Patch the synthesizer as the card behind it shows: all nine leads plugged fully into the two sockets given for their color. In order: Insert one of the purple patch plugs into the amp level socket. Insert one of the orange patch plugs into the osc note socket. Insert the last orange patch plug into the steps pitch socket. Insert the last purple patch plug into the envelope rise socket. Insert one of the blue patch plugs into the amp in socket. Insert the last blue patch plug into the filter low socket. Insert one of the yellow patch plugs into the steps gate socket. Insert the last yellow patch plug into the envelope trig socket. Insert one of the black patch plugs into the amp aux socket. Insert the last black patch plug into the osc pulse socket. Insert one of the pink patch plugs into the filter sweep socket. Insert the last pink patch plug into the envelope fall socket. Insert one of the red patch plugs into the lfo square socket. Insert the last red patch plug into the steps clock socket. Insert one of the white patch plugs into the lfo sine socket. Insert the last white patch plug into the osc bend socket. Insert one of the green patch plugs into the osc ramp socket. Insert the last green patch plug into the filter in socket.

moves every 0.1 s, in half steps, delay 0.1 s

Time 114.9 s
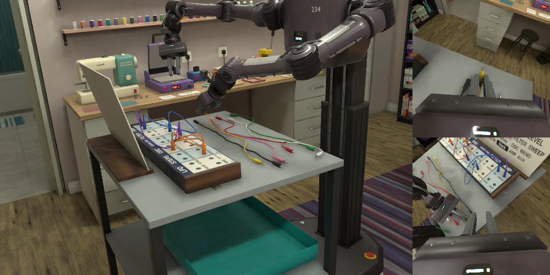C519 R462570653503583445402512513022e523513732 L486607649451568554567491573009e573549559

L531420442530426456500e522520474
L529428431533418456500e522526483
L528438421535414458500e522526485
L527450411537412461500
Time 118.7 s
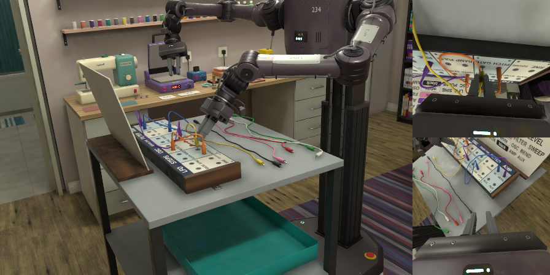C519 R462570653503583445402512513022e524513732 L485600538441574469547500412009e598548526

L504514499
L503514497
L503516497
L503520497
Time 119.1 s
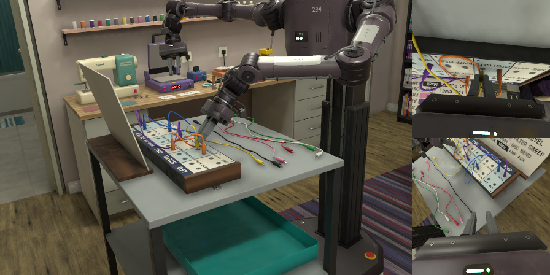C519 R462570653503583445402512513022e523513732 L485602539440574468547500412009e599548526

L504520499
L504524499
L506528497
L507532499
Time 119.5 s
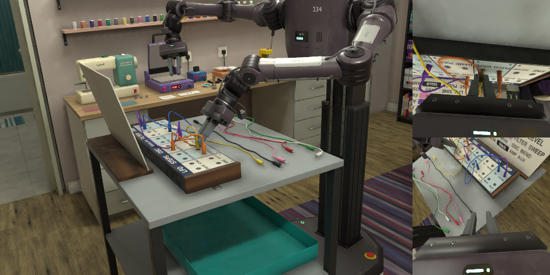C519 R462570653503583445402512513022e523514732 L486602539439573468547500412009e599549526

L507536499
L507542499
L507546499
L508550500
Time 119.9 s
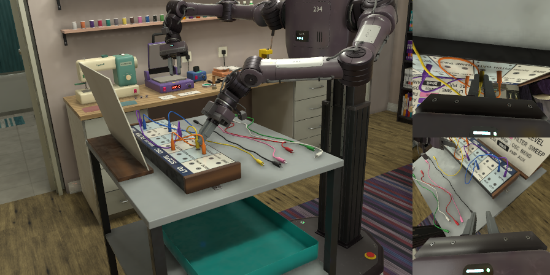C519 R463570653503583445402512513022e523514732 L486603539438571467547501412009e599549526

L508556500
L497502497500500500500
hold
hold
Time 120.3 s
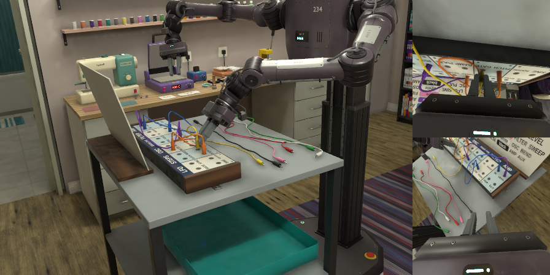C519 R462570653503583445402512513022e523514732 L486603539438571467548501412009e600550526

hold
hold
hold
hold
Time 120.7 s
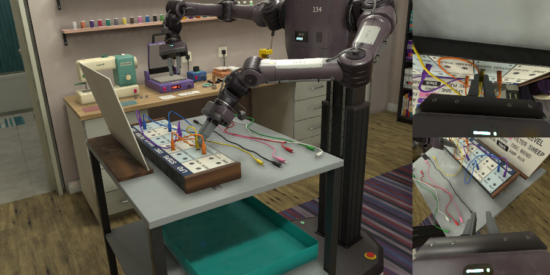C519 R462570653503583445402512513022e523514732 L485603539438572467548501412009e600550526

L499500499
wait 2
R503500500 L499500496506502500500
L499498496513502499500
hold
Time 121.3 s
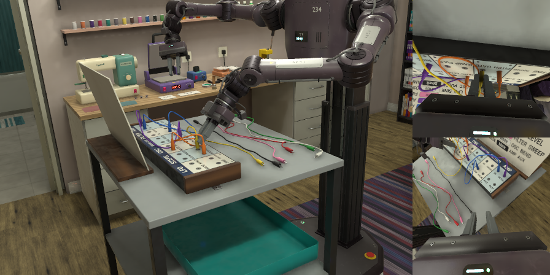C519 R462570653503583445402512513022e523514732 L485603538439573470547503412009e600550526

hold
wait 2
L499504499
L499508499
L499514499501502501500
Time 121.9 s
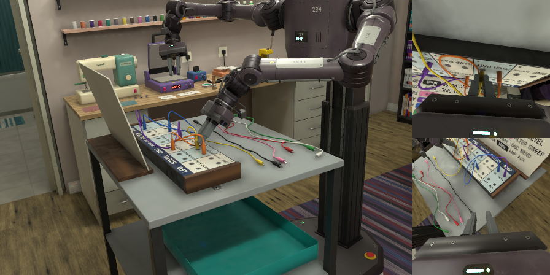C519 R462570653503583445402512513022e523513732 L485603538439574472547505412009e600550526

L500518497
L501524499
L501528499
R500500497 L501532499
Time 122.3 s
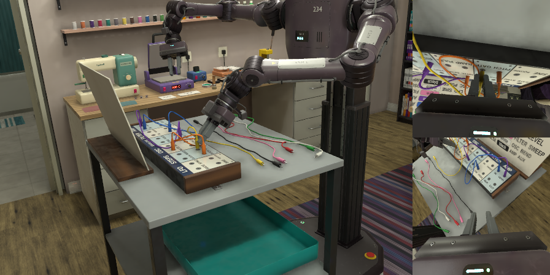C519 R462570653503583445402512513022e523514732 L486603538437573472546506412009e601550526

L503536500
L503540500
L503542500
L504542502
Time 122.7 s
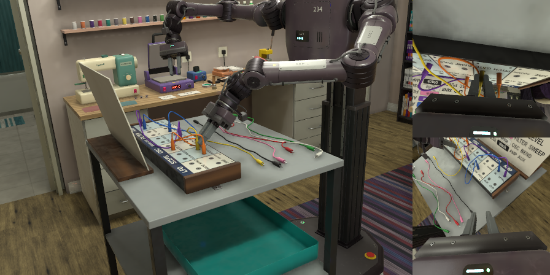C519 R463570653503583445402512513022e523514732 L486604538437572471547506412009e601551526

L504548502
L506552500e495506507
L497502497500500500500
hold
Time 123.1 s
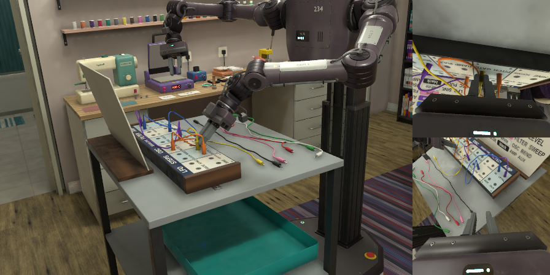C519 R463569653503583444402512513022e523514732 L486604538436571471547506412009e602551526

hold
hold
hold
hold
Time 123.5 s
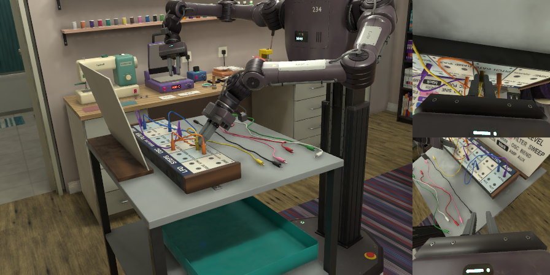C519 R462570653503583445402512513022e523514732 L485604538437572471547506412009e602551526

hold
L499500499
hold
hold
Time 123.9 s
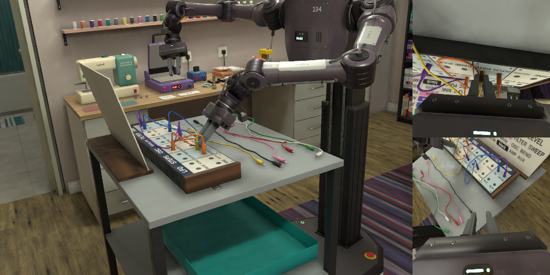C519 R462570653503583445402512513022e523513732 L485604538437572471547506412009e602551526

hold
L503498500500500500500
hold
hold
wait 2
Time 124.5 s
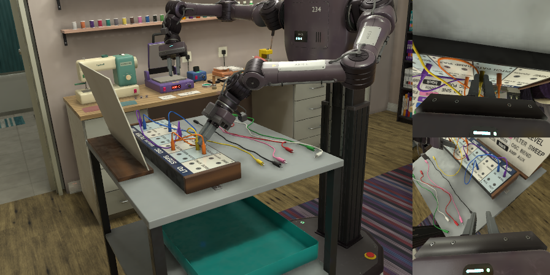C519 R462570652503583445402512513022e523513732 L485604538437572471547506412009e602551525

hold
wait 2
R509500489500498500500 L503498500500500500513
R518502475499496501500
R532508449497490500500
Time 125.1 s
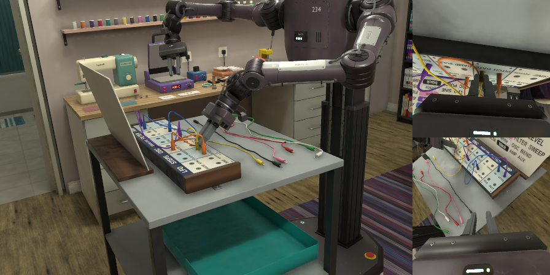C519 R462570652503583445402512512022e523513732 L485604538437572471547505412009e602551526

R545512424496486501500 L506496500
R556514401496482501500 L507492502
R565514387494480503500 L513486502501500501500
R567516380493480501500 L527470508
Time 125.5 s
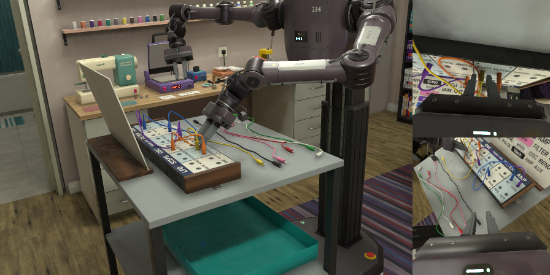C519 R473573633510581443401512500022e516520726 L486603539437572471547506412022e603551525

R569516380493480501500 L543454518
R569516380491480502500 L557440524496504498500
R568518381491480502500 L565430524492512497500e521490484
R568518381493480501500 L573430518481530488500e519474477
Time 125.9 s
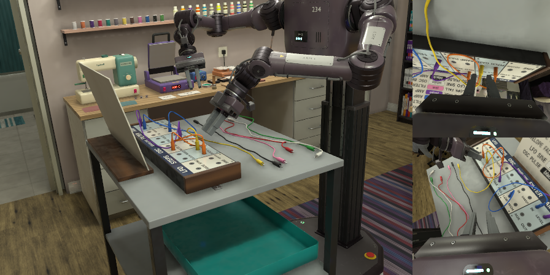C519 R488577606518578440402510484022e506533711 L496592543436571472544504411022e608550522

R566516383491482502500 L579436507468548480500e524460470
R567516380490482501500e470538405 L585444490457564477500
R568516381490482501500e477534397 L588456474450576475500e570438455
R568520381490482504500 L590470459447582475500e594434458
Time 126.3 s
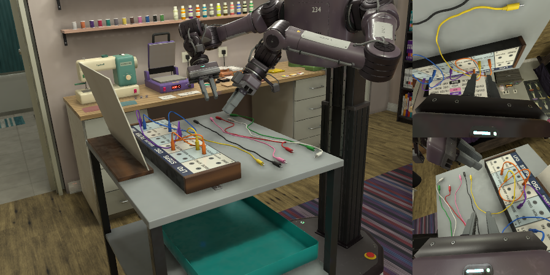C519 R502582579527574439405508469022e500542690 L513579543436574478505475403022e620539513

R568528384490482504500 L590480448447584475500e609448468
R562540390489482502500 L585486442449584479500e613460484
R556554401490482501500 L584492440448584482500e613472497
R546566420490486501500 L584494440448586485500
